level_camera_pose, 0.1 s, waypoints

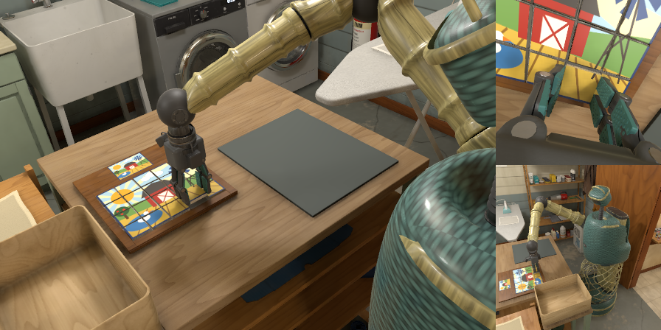R -199 743 918, 0 100 0, 79 0 61, 50. Base. Camera 794, -5 59 80, 100 8 0
R450686479500600500579500561050 B500500500

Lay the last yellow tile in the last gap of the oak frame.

R450688479500600500579500561047
